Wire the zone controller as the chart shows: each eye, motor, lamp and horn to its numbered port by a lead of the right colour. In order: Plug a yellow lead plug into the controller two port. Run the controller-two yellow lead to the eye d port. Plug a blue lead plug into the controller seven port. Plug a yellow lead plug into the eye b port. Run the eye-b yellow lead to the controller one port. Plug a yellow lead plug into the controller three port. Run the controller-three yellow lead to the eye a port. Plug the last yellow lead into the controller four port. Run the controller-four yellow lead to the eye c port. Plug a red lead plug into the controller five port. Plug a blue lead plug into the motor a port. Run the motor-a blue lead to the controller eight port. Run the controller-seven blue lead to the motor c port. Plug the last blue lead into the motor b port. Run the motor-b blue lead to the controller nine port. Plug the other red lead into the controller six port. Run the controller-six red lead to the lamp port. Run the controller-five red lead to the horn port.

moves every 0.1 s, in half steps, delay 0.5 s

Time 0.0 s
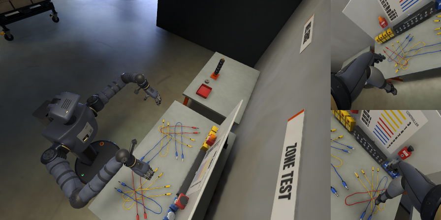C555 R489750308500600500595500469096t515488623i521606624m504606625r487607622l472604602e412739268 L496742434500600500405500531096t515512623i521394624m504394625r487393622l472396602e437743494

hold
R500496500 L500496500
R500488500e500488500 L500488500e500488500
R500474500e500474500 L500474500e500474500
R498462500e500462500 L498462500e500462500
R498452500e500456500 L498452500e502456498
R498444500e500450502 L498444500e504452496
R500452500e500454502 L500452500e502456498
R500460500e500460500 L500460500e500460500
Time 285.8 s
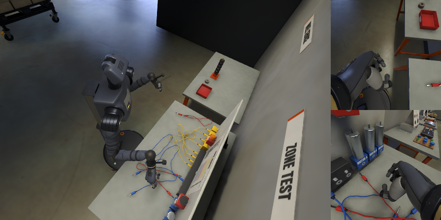C555 R515796299542590487470500405013t517527607i517567607m507544574r490540566l479539559e433791343 L519793511542579455486457411014t517473607i517433608m506456574r490460566l479461559e429790500

R567552472500534502500
R563552475502532502500
R555548477502528502500e576482502
R541540484500520502500e556484497
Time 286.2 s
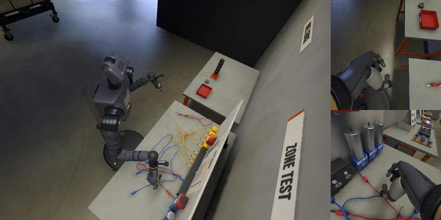C555 R519799297540590484463500407014t517527607i517568608m507544574r490540566l479539559e438791344 L519793511542579455486457411014t517473607i517433608m506456574r490460566l479461559e429790500

R525532489500514500500
R512522495
R504512498500502500500
hold
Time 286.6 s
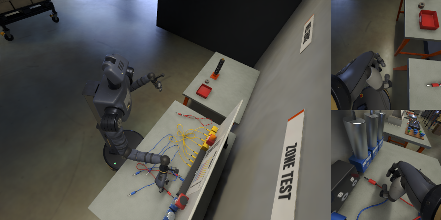C555 R532810292534591476443500418014t517527607i517568608m507544574r490540566l479539559e456790347 L519793511542579455486457411014t517473607i517433608m506456574r490460566l479461559e429790500

R500502500
hold
hold
R500508494
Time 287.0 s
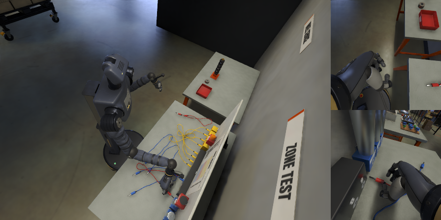C555 R538817289530591473434500425014t517527607i517568608m507544574r490540566l479539559e465787347 L519793511542579455486457411014t517473607i517433608m506456574r490460566l479461559e429790500

R499518488500502500500
R501528482
R503532480
R501534486
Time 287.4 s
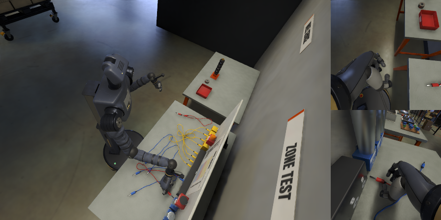C555 R538818289530591473434499425014t517527607i517568608m507544574r490540566l479539559e465787347 L519793511542579455486457411014t517473607i517433608m506456574r490460566l479461559e429790500

R500530494
R500522500500500498500
R500514500
R500508500
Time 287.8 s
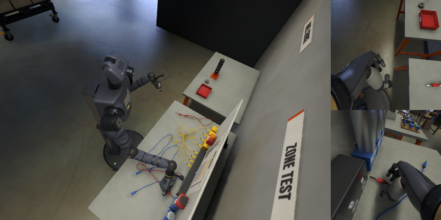C555 R538821287530591473433499426014t517527607i517568608m507544574r490540566l479539559e466787346 L519793511542579455486457411014t517473607i517433608m506456574r490460566l479461559e429790500

hold
hold
hold
hold
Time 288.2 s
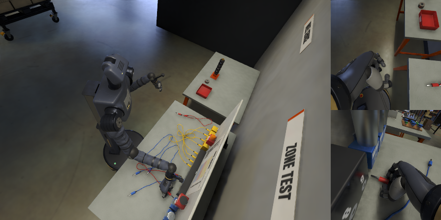C555 R539827285530591473433500426014t517527607i517568608m507544574r490540566l479539559e466787346 L519793511542579455486457411014t517473607i517433608m506456574r490460566l479461559e429790500

Rt500504499i500496500
Rt500505499i500495500
Rt500505500
Ri501495500
Ri501495500
Ri500495500
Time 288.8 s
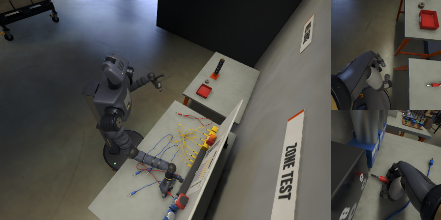C555 R539828285531591473433500426014t517527607i517568608m507544574r490540566l479539559e466787346 L519793511542579455486457411014t517473607i517433608m506456574r490460566l479461559e429790500

Rt501499499i500499499
Rt501504497i501496497m500500498r500500498l500500498
Rt501509495i501492495m500500497r500500497
Rt501510495i502491495m500500497l501500497
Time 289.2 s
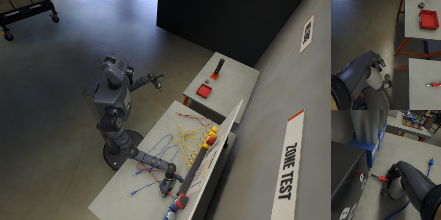C555 R539828285531591473433500426006t517532607i518563608m507544574r490540566l479539559e466787346 L519793511542579455486457411014t517473607i517433608m506456574r490460566l479461559e429790500

Rt501510496i502490496m500500497r500500497
Rt501510496i502490496m500500497r500500497l501501497
Rm500500497
Ri502489495m500500497r499500497l500500498
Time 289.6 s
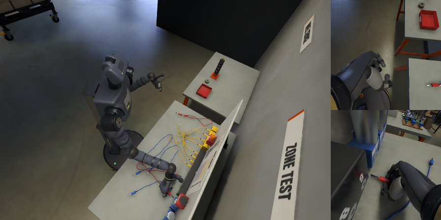C555 R539828285531591473433500426005t518532606i518560607m507544574r490540566l479539559e466787346 L519793511542579455486457411014t517473607i517433608m506456574r490460566l479461559e429790500

Rt501510495m500500497l500500498
Ri501489494m500500497r500501497l500500498
R498494500
R498484502m500500497r500501498l500501498
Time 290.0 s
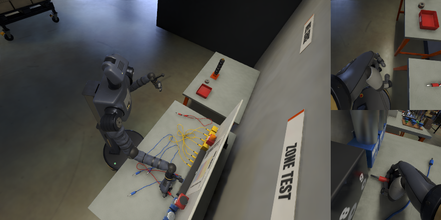C555 R539828285531591473433500426002t518534606i519559607m507544569r491540562l479539556e466787346 L519793511542579455486457411014t517473607i517433608m506456574r490460566l479461559e429790500

R496466504500502500500
R493448510500504498500
R485430519500504496500m500501499r500501499l500501499
R477416527500506494500e486506507
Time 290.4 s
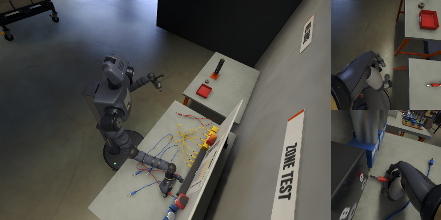C555 R539828285531591473433500426002t518534606i520558608m507544566r490540559l479540553e466787346 L519793511542579455486457411014t517473607i517433608m506456574r490460566l479461559e429790500

R476402531499508490500e490504507
R476394531497510488500r499502499e498500506
R481390525497508488500e512496501
R487386517495508488500e526490493
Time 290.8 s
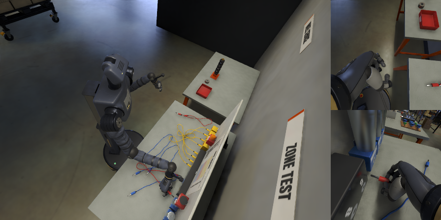C555 R538821286531591472432500426002t518534606i518558608m507544563r490541557l478541551e465787347 L519793511542579455486457411014t517473607i517433608m506456574r490460566l479461559e429790500

R493384510495508488500e542484500
R494382506493508488500e561478525
R496380506493506488500e574472546
R496380508493506488500e581462548
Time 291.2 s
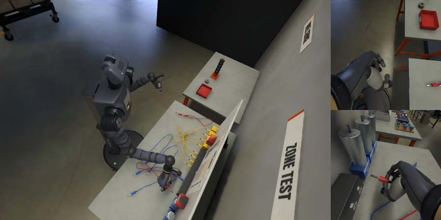C555 R533801292535588470429505430003t518534606i518558608m507545562r490542556l478542551e463788348 L519793511542579455486457411014t517473607i517433608m506456574r490460566l479461559e429790500

R496380506493506488500e582454538
R494384504493506490500e578448528
R496396504493506490500e569446520
R496412504495506490500e555450515
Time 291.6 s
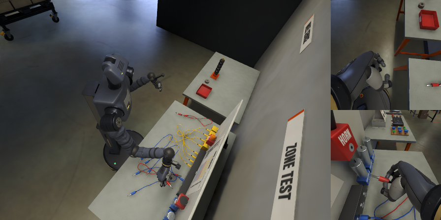C555 R531777294542584464426509434003t518534606i518558608m507545562r490543555l478542550e472785350 L519793511542579455486457411014t517473607i517433608m506456574r490460566l479461559e429790500

R498436504496504494500e538462508
R498458502496502496500e524476505
R500480500
hold
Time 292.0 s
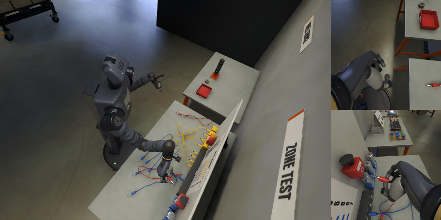C555 R530751296547578459424512436003t518534606i518558608m507545562r490543555l478542550e489776358 L519793511542579455486457411014t517473607i517433608m506456574r490460566l479461559e429790500

hold
hold
B500500501
B500500506
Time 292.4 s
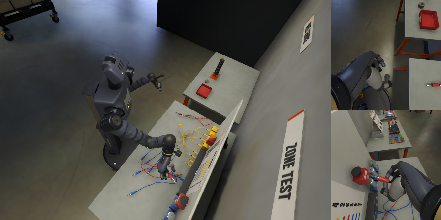C555 R530736296549575456423514438003t518534606i518558608m507545562r490543555l478542550e498767360 L519793511542579455486457411014t517473607i517433608m506456574r490460566l479461559e429790500

B500500516
B500500529
B500500540
R502498504 L498500504 B500500550
